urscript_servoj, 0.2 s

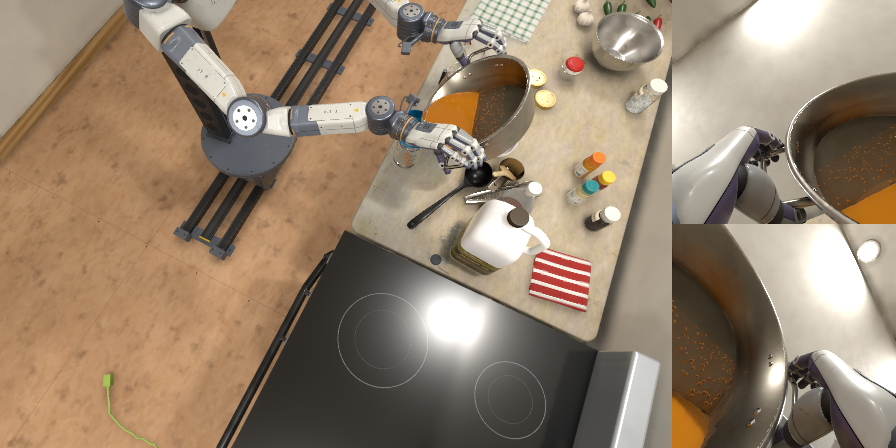R joints 61 22 -46 56 -40 -34 73, 882 -297 140, 80 -34 -49, 53 4 85, 81, tips 15 -1 125, 21 96 126, 4 93 126, -12 91 122, -27 92 108. L joints 65 6 -59 54 -39 -31 98, 861 8 139, 84 -19 -50, -52 -4 -85, 73, tips 14 -6 125, 21 -98 125, 4 -88 126, -12 -88 122, -27 -89 109. Torso joints 673. Base. Camera 759 -788 918, -12 30 -95, 93 36 0
servoj([1.0720, 0.3901, -0.7983, 0.9689, -0.6996, -0.5853, 1.2685]) # right
rq_move(40) # right
set_thumb([0.015, -0.001, 0.125]) # right
set_index([0.021, 0.096, 0.126]) # right
set_middle([0.004, 0.093, 0.126]) # right
set_ring([-0.012, 0.091, 0.122]) # right
set_little([-0.027, 0.092, 0.108]) # right
servoj([1.1420, 0.1083, -1.0333, 0.9404, -0.6855, -0.5468, 1.7049]) # left
rq_move(62) # left
set_thumb([0.014, -0.006, 0.125]) # left
set_index([0.021, -0.098, 0.125]) # left
set_middle([0.004, -0.088, 0.126]) # left
set_ring([-0.012, -0.088, 0.122]) # left
set_little([-0.027, -0.089, 0.109]) # left
set_torso([0.673])
set_base([0.000, 0.000, 0.0000])

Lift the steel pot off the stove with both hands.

servoj([1.0619, 0.3986, -0.7925, 0.9974, -0.7058, -0.5951, 1.2747]) # right
rq_move(80) # right
set_thumb([0.020, 0.038, 0.125]) # right
set_index([0.020, 0.066, 0.125]) # right
set_middle([0.004, 0.079, 0.125]) # right
servoj([1.1370, 0.1186, -1.0343, 0.9697, -0.6808, -0.5605, 1.6929]) # left
rq_move(103) # left
set_thumb([0.017, -0.042, 0.122]) # left
set_index([0.020, -0.063, 0.125]) # left
set_middle([0.005, -0.073, 0.123]) # left
set_little([-0.028, -0.090, 0.109]) # left
set_base([0.000, 0.000, 0.0002])
